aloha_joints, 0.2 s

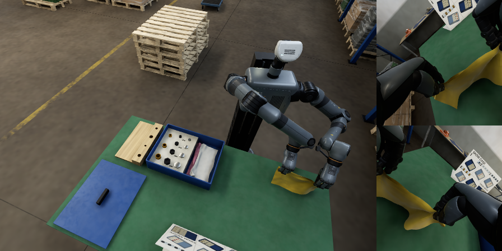R joints 115 17 -104 91 -102 72 -63, 467 115 966, 1 -1 -100, 96 -28 1, 0, tips 16 33 124, 24 48 124, 6 48 124, -13 47 121. L joints 3 62 -11 129 49 -67 24, 517 276 966, 0 0 -100, -95 31 0, 0, tips 17 -41 123, 24 -57 124, 6 -53 125, -13 -49 121. Torso joints 683. Base. Camera 1079 -400 1985, -65 -5 -76, -11 99 3
[0.059, 1.085, -0.191, 2.247, 0.858, -1.175, 0.418, 0.00, 0.017, -0.041, 0.123, 0.024, -0.057, 0.124, 0.006, -0.053, 0.125, -0.013, -0.049, 0.121, 2.005, 0.299, -1.822, 1.591, -1.778, 1.259, -1.097, 0.00, 0.016, 0.033, 0.124, 0.024, 0.048, 0.124, 0.006, 0.048, 0.124, -0.013, 0.047, 0.121, 0.683, 0.000, 0.000, 0.000]

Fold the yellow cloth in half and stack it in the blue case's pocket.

[0.072, 1.095, -0.172, 2.259, 0.877, -1.201, 0.432, 0.00, 0.018, -0.049, 0.120, 0.024, -0.055, 0.123, 0.006, -0.049, 0.123, -0.013, -0.049, 0.121, 2.020, 0.316, -1.809, 1.595, -1.762, 1.270, -1.116, 0.00, 0.017, 0.043, 0.121, 0.024, 0.043, 0.122, 0.006, 0.047, 0.123, -0.013, 0.047, 0.121, 0.683, 0.000, 0.000, 0.000]
